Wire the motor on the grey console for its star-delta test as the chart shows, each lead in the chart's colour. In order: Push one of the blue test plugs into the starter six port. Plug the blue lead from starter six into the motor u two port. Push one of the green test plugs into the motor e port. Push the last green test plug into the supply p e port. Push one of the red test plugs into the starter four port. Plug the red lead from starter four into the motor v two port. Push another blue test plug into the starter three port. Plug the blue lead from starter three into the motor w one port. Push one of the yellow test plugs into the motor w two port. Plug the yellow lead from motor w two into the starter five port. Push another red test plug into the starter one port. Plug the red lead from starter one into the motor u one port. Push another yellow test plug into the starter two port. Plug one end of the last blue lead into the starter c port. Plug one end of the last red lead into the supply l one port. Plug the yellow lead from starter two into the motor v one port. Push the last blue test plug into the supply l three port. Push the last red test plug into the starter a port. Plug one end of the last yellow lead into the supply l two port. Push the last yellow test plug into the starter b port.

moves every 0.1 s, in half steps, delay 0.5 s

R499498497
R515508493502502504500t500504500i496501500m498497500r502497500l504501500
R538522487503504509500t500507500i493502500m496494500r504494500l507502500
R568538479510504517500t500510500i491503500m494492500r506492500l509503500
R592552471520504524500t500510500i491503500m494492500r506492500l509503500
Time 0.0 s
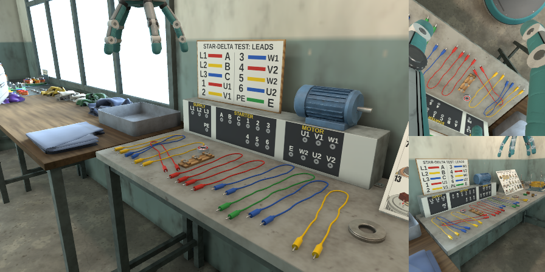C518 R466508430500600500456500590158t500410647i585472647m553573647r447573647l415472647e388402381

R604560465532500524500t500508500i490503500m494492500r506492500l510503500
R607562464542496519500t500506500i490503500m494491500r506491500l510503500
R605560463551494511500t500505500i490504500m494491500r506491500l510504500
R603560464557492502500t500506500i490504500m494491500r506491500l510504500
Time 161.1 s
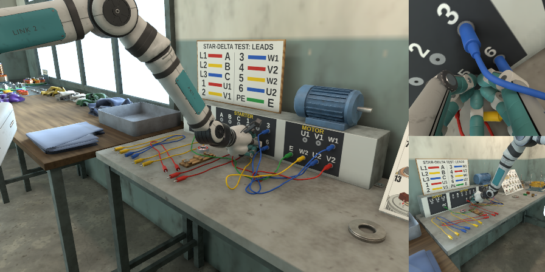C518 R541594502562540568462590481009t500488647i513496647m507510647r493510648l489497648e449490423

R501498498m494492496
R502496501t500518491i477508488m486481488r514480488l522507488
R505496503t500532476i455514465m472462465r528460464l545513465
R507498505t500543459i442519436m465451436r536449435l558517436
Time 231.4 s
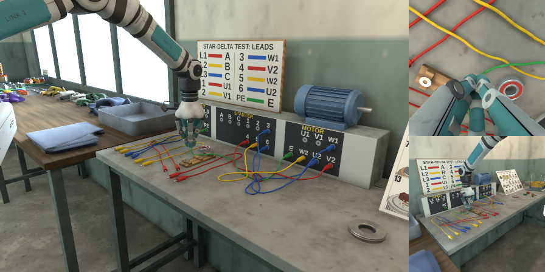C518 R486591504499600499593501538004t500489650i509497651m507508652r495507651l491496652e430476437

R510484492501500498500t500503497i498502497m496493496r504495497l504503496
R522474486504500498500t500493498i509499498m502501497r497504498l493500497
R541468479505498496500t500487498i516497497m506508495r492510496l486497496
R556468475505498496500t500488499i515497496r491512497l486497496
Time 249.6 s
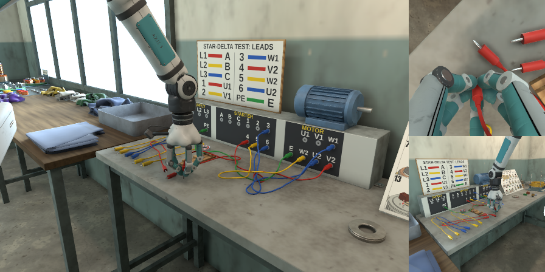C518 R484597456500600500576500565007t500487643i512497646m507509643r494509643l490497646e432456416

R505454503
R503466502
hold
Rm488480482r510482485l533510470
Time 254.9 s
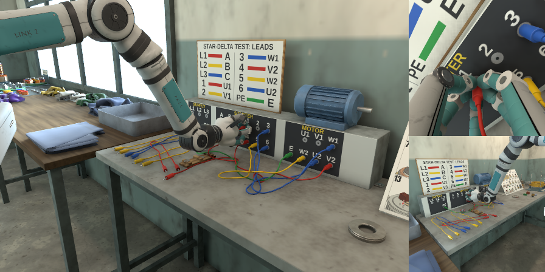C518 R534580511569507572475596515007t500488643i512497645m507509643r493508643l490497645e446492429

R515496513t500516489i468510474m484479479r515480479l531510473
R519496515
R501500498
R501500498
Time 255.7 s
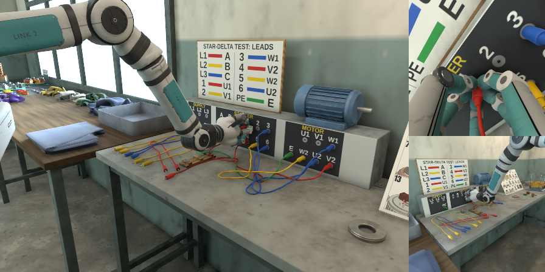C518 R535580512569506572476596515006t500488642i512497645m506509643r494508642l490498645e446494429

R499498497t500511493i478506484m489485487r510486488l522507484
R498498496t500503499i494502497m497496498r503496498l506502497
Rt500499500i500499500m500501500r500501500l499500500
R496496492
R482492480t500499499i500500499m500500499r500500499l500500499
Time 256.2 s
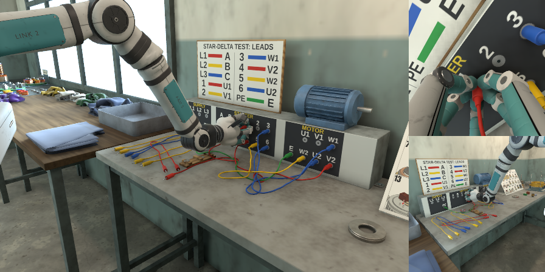C518 R535580512569506572476596515006t500488642i512498645m506509643r494508642l490497645e446493429

R464486464499500504500i500500499m500500499r500500499l500500499
R445468446504504522500t500498500i502500499m501501499r499501499l498499499
R433452435509508543500i502499500m502502500r498502500
R429450437515516566500t500495502i506497501m503503501r496504502l494498501
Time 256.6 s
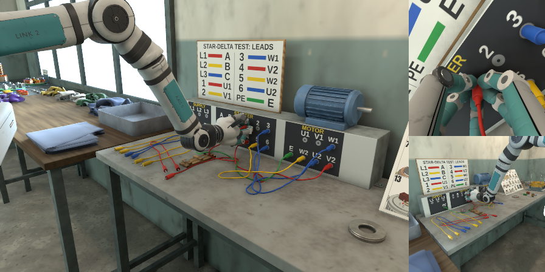C518 R535580511569506572476596515010t500486643i514497646m507511644r493510643l488497646e446493429

R433458442522526585500t500495503i506497501m503504502r496506503l493497501
R440468449526534593500t500495503l494498501
R447476454527542591500m502503502r498504502l496498501
R452482457526548583500t500498501i501499501
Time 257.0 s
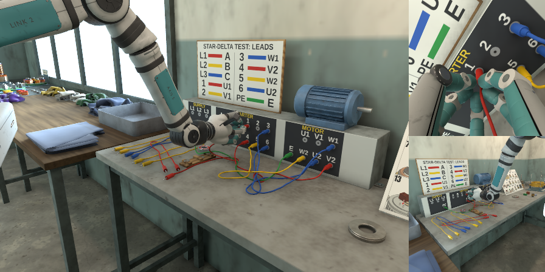C518 R526576503569513571465592517014t500485643i515497645m510513644r492511643l487496645e444482427

R454488461523550576500r499501501
R460492466520546567500
R471494475513538548500
R479496481506530533500
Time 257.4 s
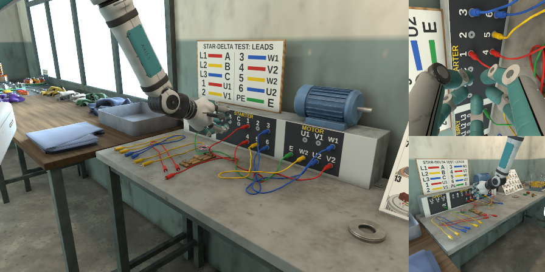C518 R512569490565544562425551542025t500479646i520494646m512517646r488516645l480494646e431456418

R481496485505526528500
R484496484506526526500
R482498483506526526500
R476500479507536536500
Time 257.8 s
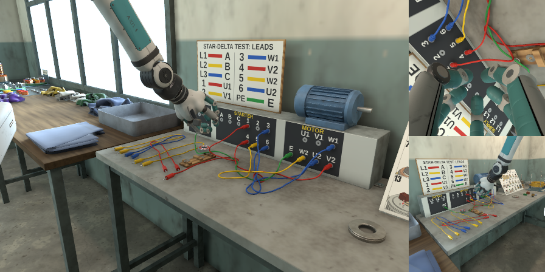C518 R503567482555567550432501573028t500478646i521493647m513518647r487518646l479493647e422445411

R465504469508556549500
R460508466505566552500
R463512465499568550500
R467516470497562544500
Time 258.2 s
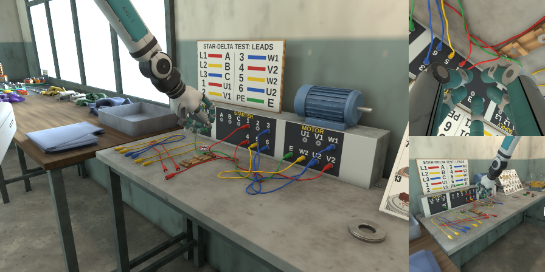C518 R498567479549576542450485585028t500478646i521493647m513518647r487518646l479493647e419442409

R467524470496560541500
R460534466489570544500
R456544462484574545500
R460546466481560535500
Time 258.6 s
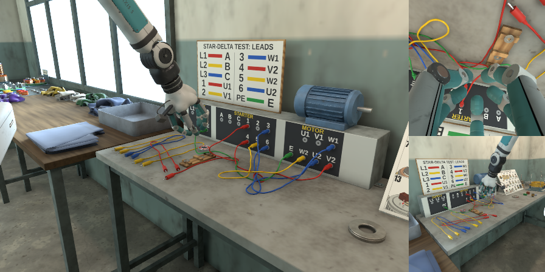C518 R491569472535589528497471596028t500478646i521493647m513518647r487518646l479493647e416440408

R472538474484538523500
R485518487492518512500
R495504494
hold
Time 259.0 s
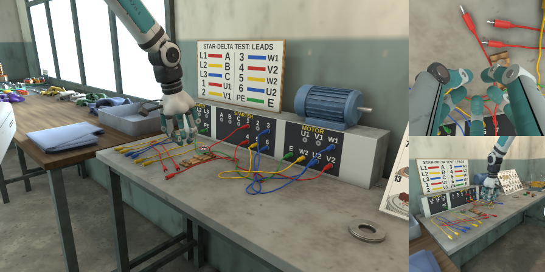C518 R482576465513599510551485585028t500478646i521493647m513518647r487518646l479493647e419442410

R499498497
R498504496500498500500
R491522492501490498500
R483540486503482499500
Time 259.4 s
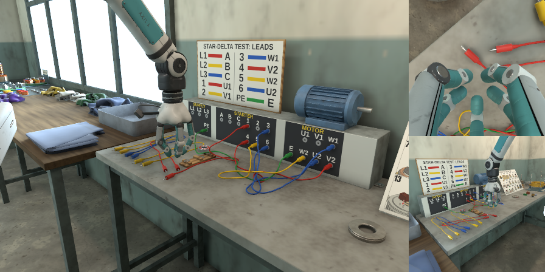C518 R477583461499600499572501570028t500478646i521493647m513518647r487518646l479493647e423447414

R478550483503478499500
R480552484501478498500
R488544489501486498500
R496534495
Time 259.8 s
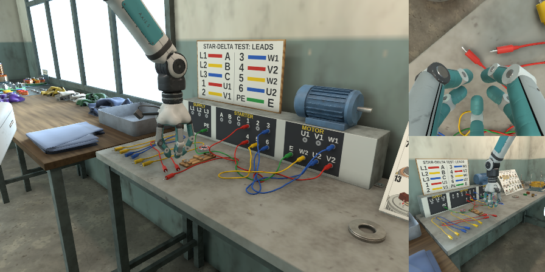C518 R476584460499600499571501571028t500478646i521493647m513518647r487518646l479493647e424447414

R499526497
R499520497
R498510499
hold
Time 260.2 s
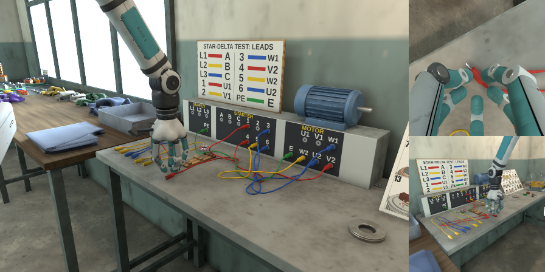C518 R472595458500600500559500581028t500478646i521493647m513518647r487518646l479493647e426450416

hold
R499494497i499500500m499499500l501501500
R499486497t500503501i496501500m497497500r502497500l504502500
R499484497t500504500i495502500m497496500r503496500l505502500
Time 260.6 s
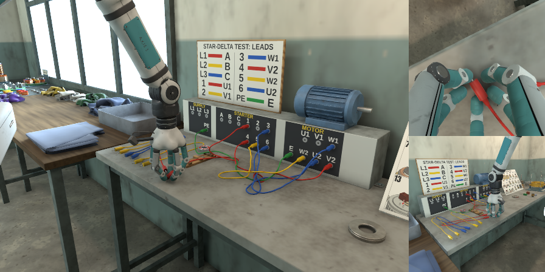C518 R472601457500600501558499581028t500478646i521493647m513518647r487518646l479493647e428454418

R498484496t500505500i495502500m497496500l505502500
Rt500501500i494502500m500500499r500501500l505502500
R498494499i494502500l505502500
Ri494502499r500501499l506501499
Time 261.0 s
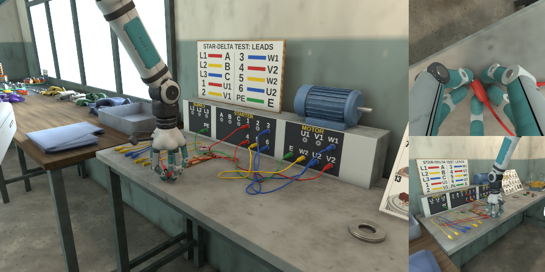C518 R472600457500600501558499581028t500478646i521493647m513517647r487518646l480493647e428454419

Ri494502499l506501499
Rt500503499i496501498m498498499r503497498l503501498
Ri496501497r503496498l504501497
Rt500503499m497497499
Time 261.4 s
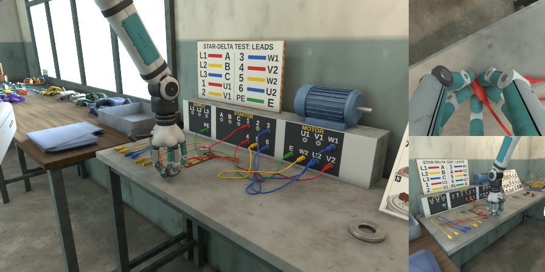C518 R472598457500600501558499581024t500481647i515495647m512516647r487517647l485496647e427452417

hold
Rr502498499l503500499
R503498502t500505497i491502495m495494496r506494497l509502496
R509496508t500510495i484504491m491489492r510489493l515504491
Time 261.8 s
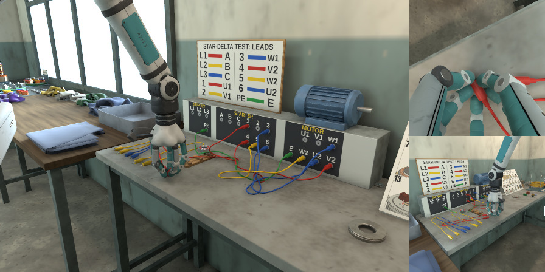C518 R472598457500600501558499581024t500482647i512496648m512516646r488517646l487497647e427452417

R511496512t500513492i480505487m488485489r512486489l520505487
R509496511t500510494i482506488r511487490l518505488
R504496508t500507496i482506488
Rm489489491
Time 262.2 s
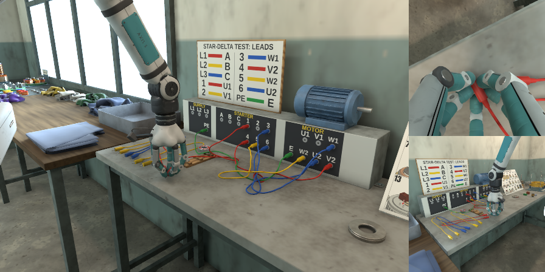C518 R472598458500600501558499581021t500483647i512497647m512515646r488515646l487497647e427452417

R499498497
hold
hold
Rt500513491i473509478m484482483r516481483l527508479
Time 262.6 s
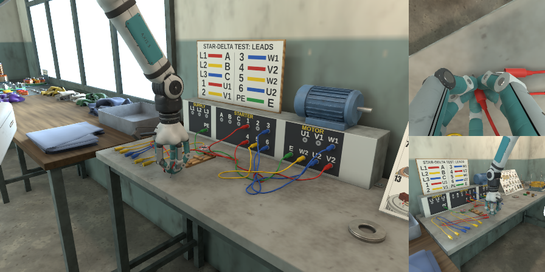C518 R474597460500600501558499581011t500489643i510497646m510511644r490511644l490497646e428454418

Rt500517488i469510473m481478478r519477478l531509473
R500486500i468510472m481478478
R503466502
R503454502
R502452504
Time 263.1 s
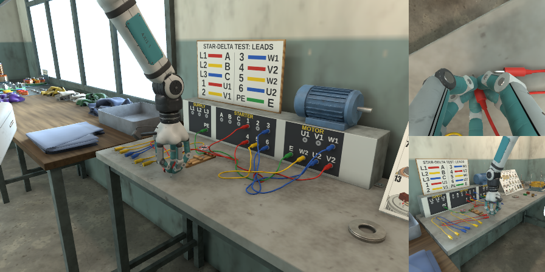C518 R474597461500600501558499581011t500489643i510497646m510511644r490511644l490497646e428454419

R501464503
Rt500515488r519479479l531509473
R501496498
hold
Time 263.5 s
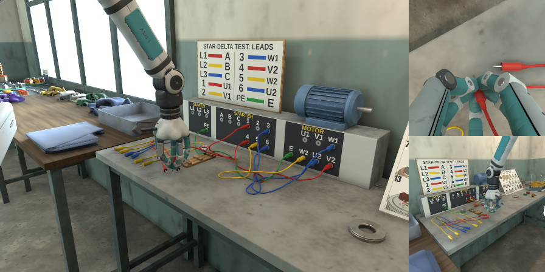C518 R475593461500600501558499581009t500491642i510497645m510510644r490510644l490497645e427452418

R499498497
R499494497500502500500
R510476500504508501500
R525454503510518500500
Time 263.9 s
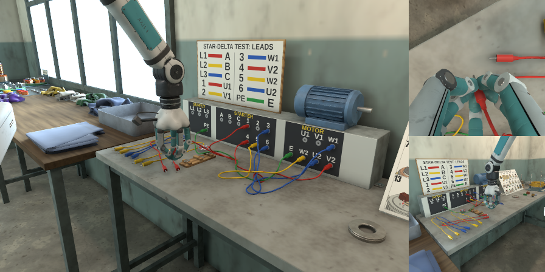C518 R475587462500600501558499581009t500491642i510497645m510510644r490510644l490497645e424449416

R539432503521540502500
R549418502531562504500
R556420500538574509500
R562434499540578513500
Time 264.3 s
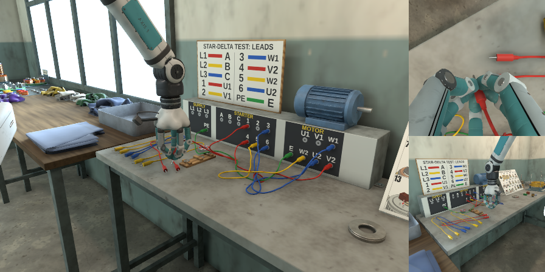C518 R475587462500600501559499580009t500492642i510497645m510510644r490510644l490497645e424449416

R567450498539580517500
R568464496537580520500t500515489i468509472m480480479r520479479
R569478494536578525500
R569490494538578526500
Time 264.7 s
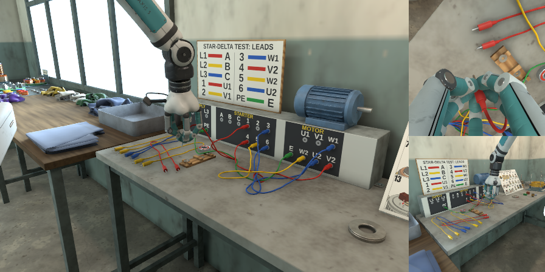C518 R485572464501598519584489553009t500492642i510497645m510510644r490510644l490497645e422443408

R571498493538576529500
R569504491539576532500
R572506491539576532500
R572508491539574532500
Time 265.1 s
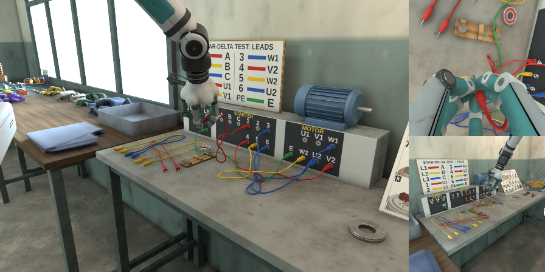C518 R500562464507590543600496492009t500492642i510497645m510510644r490510644l490497645e424441400

R573510492541574533500
R577510494543574532500
R580514497545572531500
R584518497546570532500
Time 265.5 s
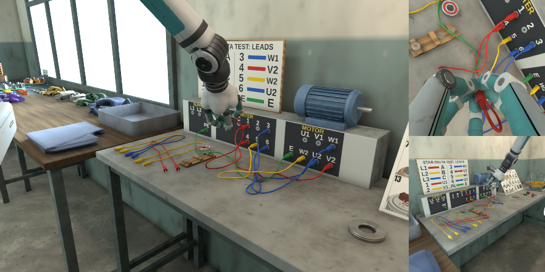C518 R516561464519578560576527441009t500492642i510497645m510510644r490510644l490497645e432446397

R591528502548568533500
R598538506548566528500
R597546511541554521500
R589548512531540514500
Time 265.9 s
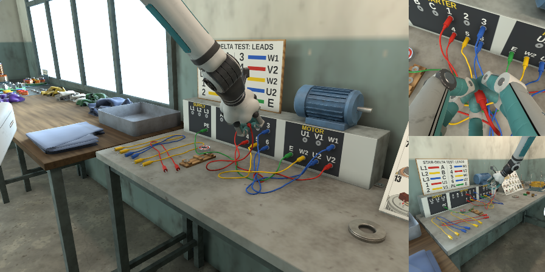C518 R534564463537564567525563426009t500492642i510497645m510510644r490510644l490497645e440452396

R567538512518522505500r521480479l532508473
R545528509507508500500
R523514506
hold
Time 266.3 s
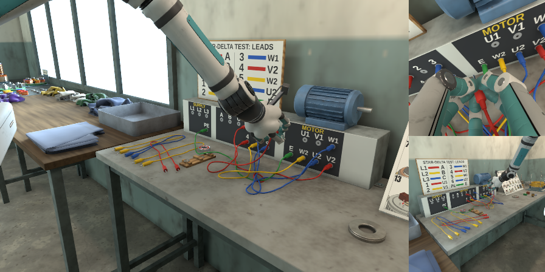C518 R555571463557552564476585453009t500492642i510497645m510510644r490510644l490497645e449465398

hold
hold
hold
hold
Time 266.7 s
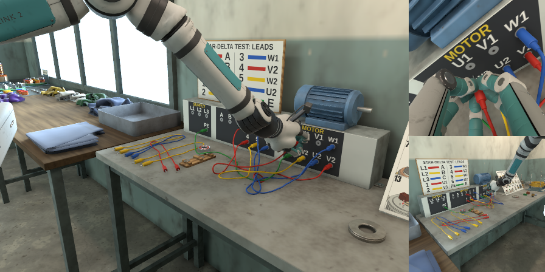C518 R569579465563547562465588468009t500492642i510497645m510510644r490510644l490497645e457481401

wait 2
R499498502
hold
R498498499
hold
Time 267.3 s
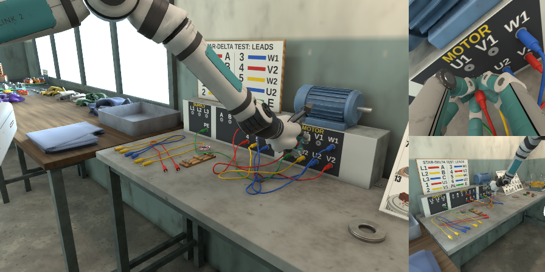C518 R570579466563547562466588468009t500492642i510497645m510510644r490510644l490497645e457482402

R501496498m479481479
R503494502
R505494506
R505496506
R507498505
R507496505i467508471r521481479l532508472
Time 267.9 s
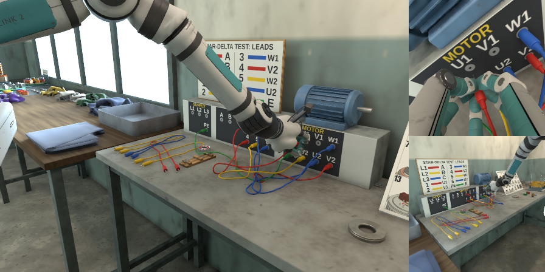C518 R570579466563547562466588468009t500492642i510497645m510510644r490510644l490497645e457482402

R505496506
R505496506
R507498505
R507498505
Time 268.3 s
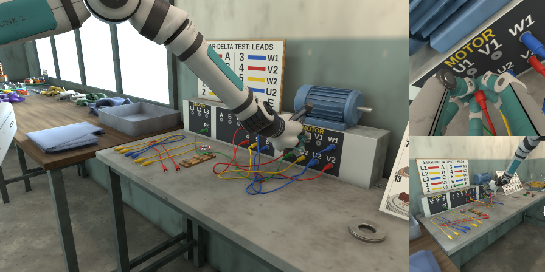C518 R571578467563547562466588468009t500492642i510497645m510510644r490510644l490497645e457483402

R507498507
R507498507
R508496506
R510496510l532507473
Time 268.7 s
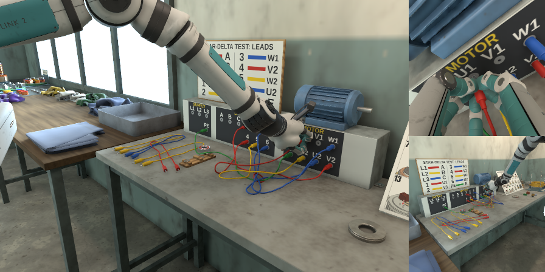C518 R573578469563547562466588468009t500492641i509497645m510510644r490511644l490497645e458485403

R512498511i467508472
R512498511
R512496511t500514490i469510473m481478478r518477478l531509474
R515498513
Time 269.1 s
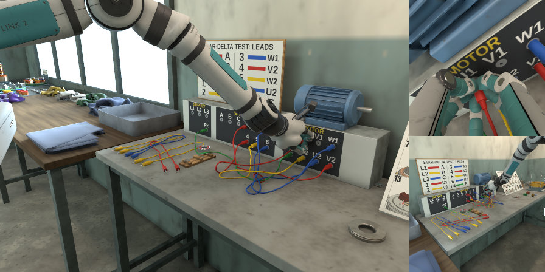C518 R574578470563547562466588467009t500492641i509497645m510510644r490511644l490497645e458487403

R518498517
R518498517i469509474r519477478
R502502501500500500500
hold
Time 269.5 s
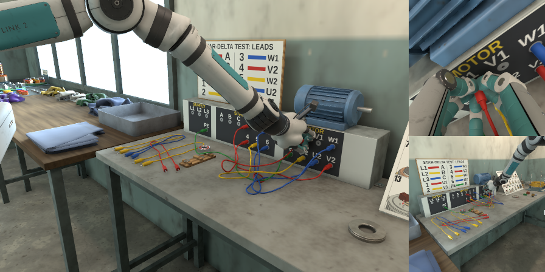C518 R575578471563547562466588467009t500492641i509497645m510510644r490511644l490498645e458488404

R502500501
R503500502
hold
hold
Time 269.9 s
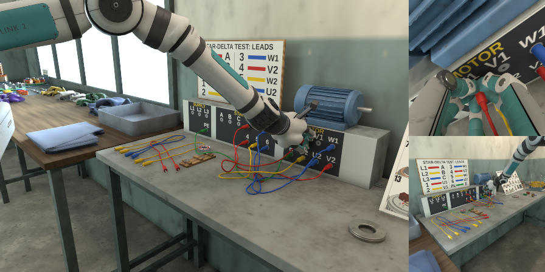C518 R575578471563547562466588467008t500494641i509499644m510511644r490511644l490499644e459489404

R500500500t500509494i478506485m487485487r513484487l522506485
R498500496t500502499i494502497m497496498r503496498l506501497
Rt500499500i500500499m500501500r500501500l500501500
R495498494i500500499l500500499
R481496482t500500499i500500499m500500499r500500499l500500499
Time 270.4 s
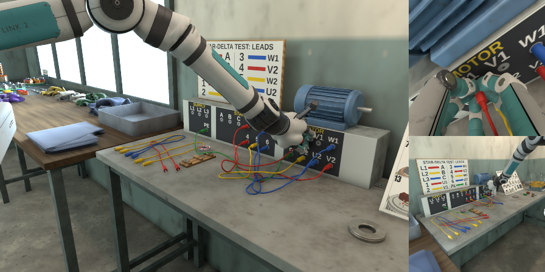C518 R575578471563547562466588467008t500493641i509498645m510510644r490511644l490499645e459488404

R463490465498500499500t500500499i500500499m500500499r500500499l500500499
R439470451494494498500t500498499i502499499m501502499r499502499l498499499
R417454451487486498500t500494502i506498501m502504501r498504501l494497501
R395450472477470494500t500492503i508496501m501504501r499504501l492496501
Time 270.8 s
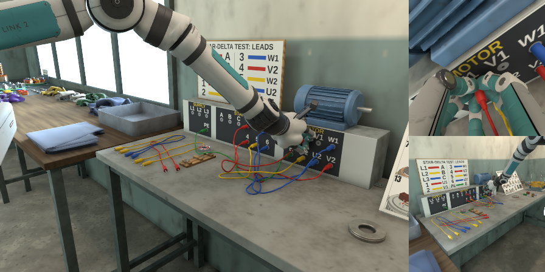C518 R575578471563547562466588467013t500491642i511498645m512512645r488512645l488498646e458487404

R377456498468454490500t500491504i507497501m500504502r499503502
R371466516460440485500i505497501r500502502l495498501
R371474526456430479500t500496502r500502501
R370484530452420474500
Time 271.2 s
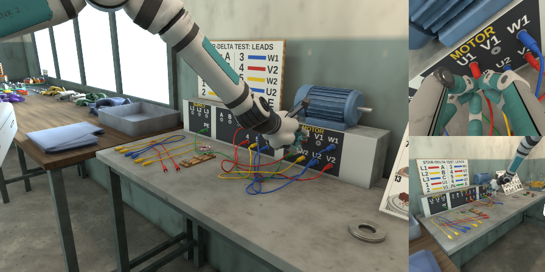C518 R565574463562549562468587463015t500489641i513497645m512513644r488513644l487497645e456477401

R372490531452414472500t500498501
R378494530453410470500
R382496531455408469500
R385498530455408469500
